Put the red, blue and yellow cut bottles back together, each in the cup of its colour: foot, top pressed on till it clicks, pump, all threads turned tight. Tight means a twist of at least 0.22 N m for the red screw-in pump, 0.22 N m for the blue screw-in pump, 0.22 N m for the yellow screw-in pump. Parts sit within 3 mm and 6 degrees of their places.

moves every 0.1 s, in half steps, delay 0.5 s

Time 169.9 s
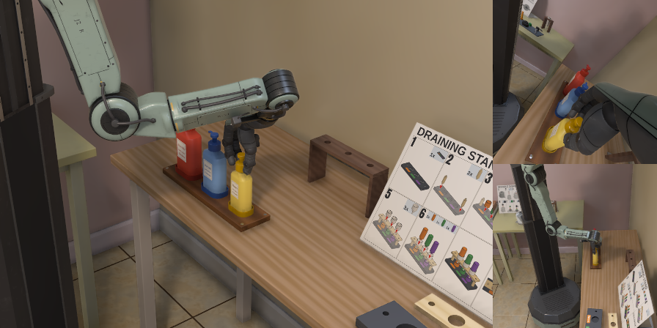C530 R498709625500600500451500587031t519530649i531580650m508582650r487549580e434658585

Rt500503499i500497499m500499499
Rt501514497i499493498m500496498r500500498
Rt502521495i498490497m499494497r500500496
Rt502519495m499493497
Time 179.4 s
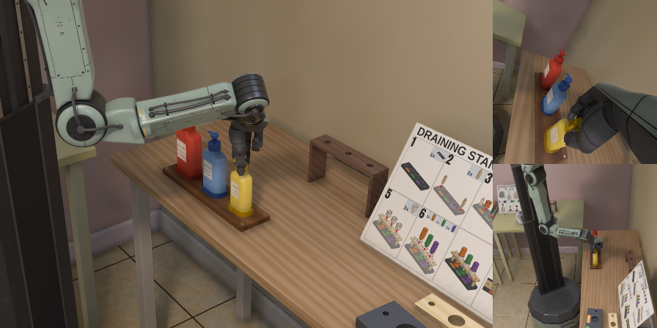C530 R498709625500600500502500600023t519531649i531572650m508575650r487548580e418660581

R500500500500556500500r500501497
R498500499500566500500
R498500499501568498500r500501497
R500500500499562497500
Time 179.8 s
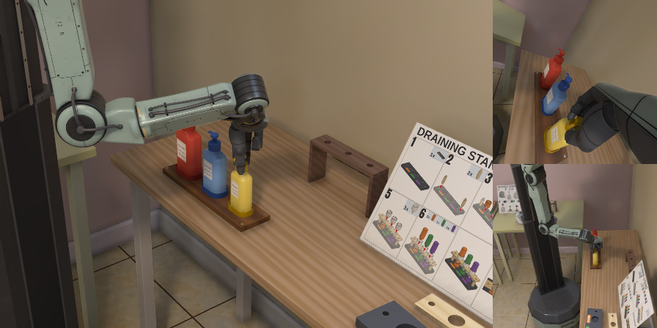C530 R498709625500600500505500600019t519535648i531572650m508574650r487549575e418660581

R501500498499554497500r500501497
R501500498501552498500
R500500500500552500500
R500500500498550499500r500501499
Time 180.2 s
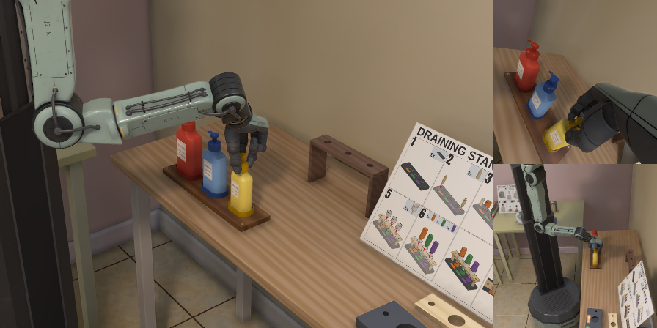C530 R498709625499600500547500588019t519535649i531572650m507574650r487549572e407660580

R500500500498548499500
R500500500500548500500
R500500500500548500500
R500500500500550500500
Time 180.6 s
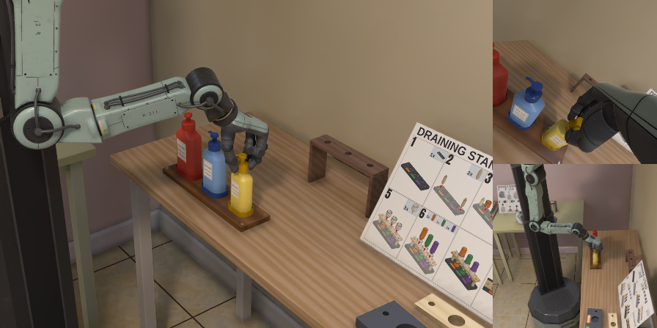C530 R498709625500600501580500560019t519535649i531572650m507574650r487551568e397659576

R500500500500552500500
R500500500500552500500
R500500500500552500500
R500500500500560500500
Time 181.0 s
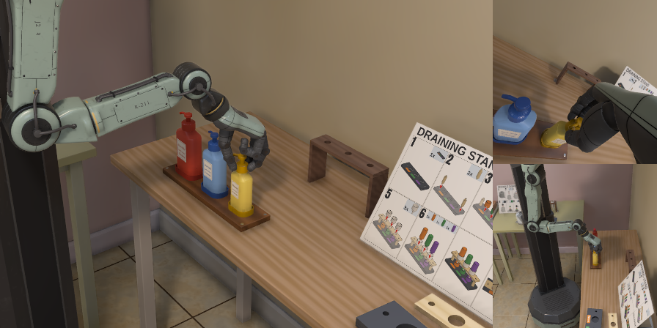C530 R498709625500600500596500527019t519535649i531572650m507574650r487551568e395658572

R500500500500562500500
R500500500499554502500
R500500500499544502500
R500500500499536502500
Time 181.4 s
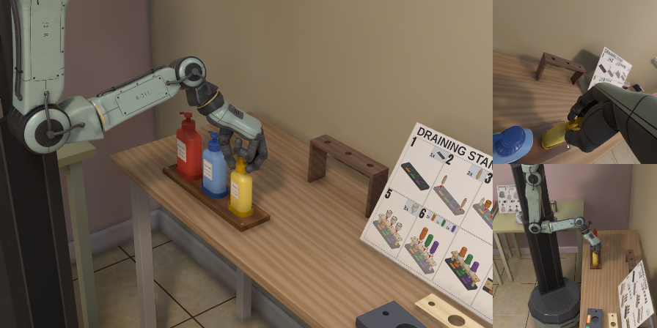C530 R498709625500600500599500488019t519535649i531572650m507574650r487551568e399659571

R500500500499530502500t508525492m500485493
R500500500499524502500
R500500500500522500500
R498500499500520500500t510524492m499484493
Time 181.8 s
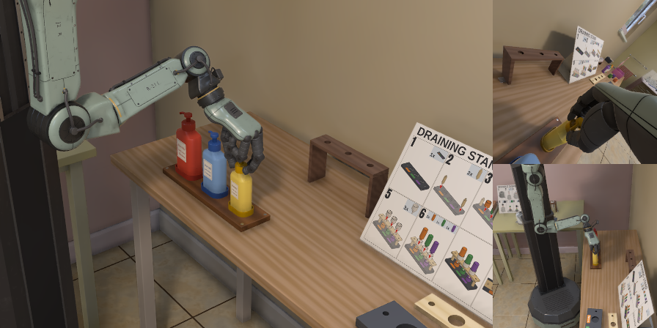C530 R498709625501600500586500448019t516535648i531571650m507575650r487551568e407660576

R498500499499516502500
R500500500499514502500
R500500500500514500500t511525492
R500500500500512500500
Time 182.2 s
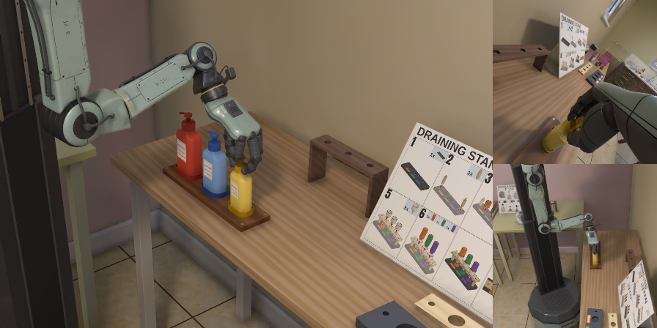C530 R498709625500600500573500431019t515535648i531571650m509576650r487551568e412660581

R500500500500510500500
hold
Rt512525493m498483493
hold
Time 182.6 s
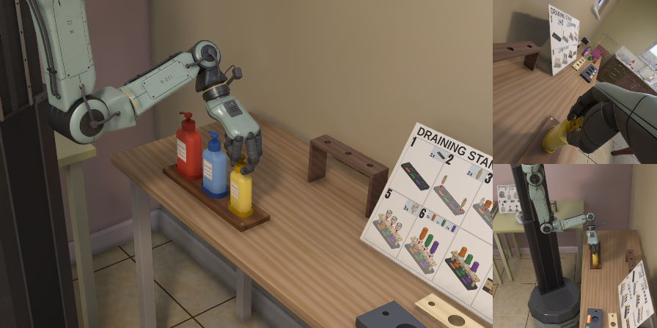C530 R498709625500600500564499424019t515535648i531571650m509576650r487551568e415660584

hold
R498500499501508503500t513525493i497489496
R498500499501514503500
R500500500499514502500t514525492
R498500499499510502500
hold
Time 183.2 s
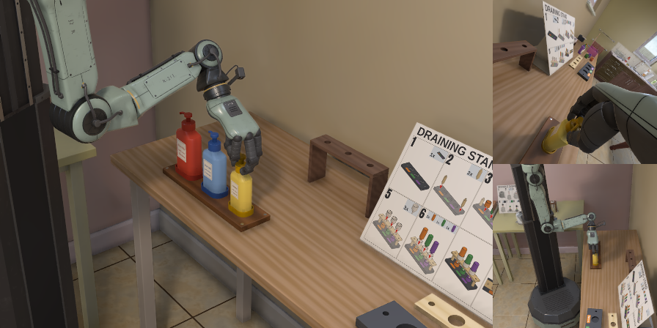C530 R498709625501600500561499421019t515535648i531571650m508576650r487551568e416660585

Rt515524492
hold
hold
Rt508512498i498493498m500491497
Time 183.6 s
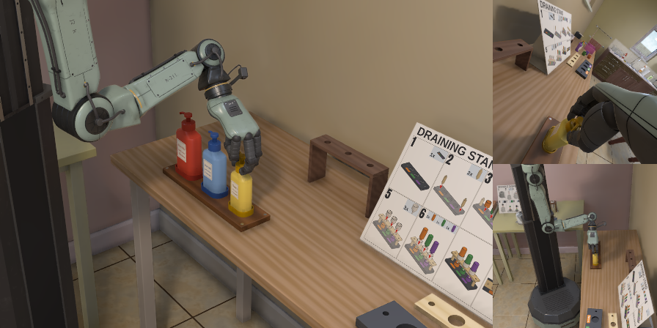C530 R498709625501600500557500418019t515536648i531572650m508576650r487551568e417660586

Rt500500501i500499500m500499500
Rt500499500i500501500m500501500
hold
Rt502500500i499502500
Rt502500500m500501500
R502500501500502500500t502496500i500505500m500505500r500500501
Rt504492500i500512499m500508499r500498505
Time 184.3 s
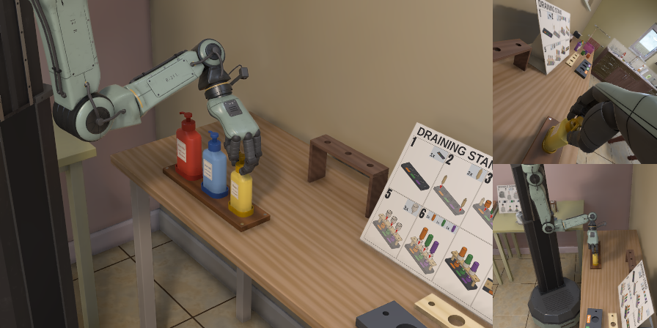C530 R498709625501600500556500417020t514535648i532572650m508576651r487551568e417660586

Rt505488500i499515499m500510499r500499506
Rt503488500i499513499m500510499r500499506
Ri500508500m500509500r500499506
Rr500499505
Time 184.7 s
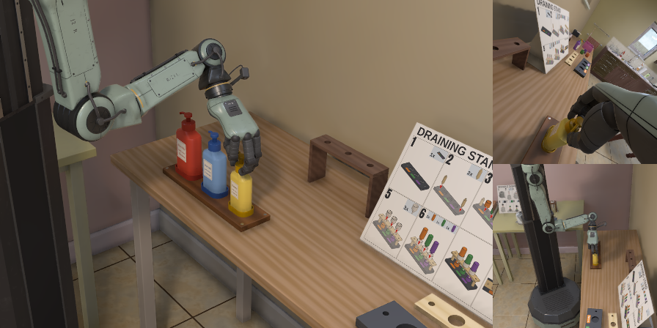C530 R498709625500600500555500416024t514533648i531575650m508577651r487551568e418660586

Rt500499500r500499504
hold
R500494500
R498484499
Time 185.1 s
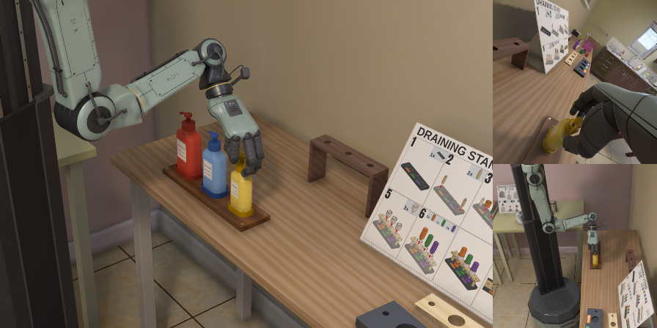C530 R498709625500600500554500416048t519522648i531590649m508588650r487550574e418660587

R500466500500498500500
R500448500500494500500
R500442500500490500500
R501450498500486500500
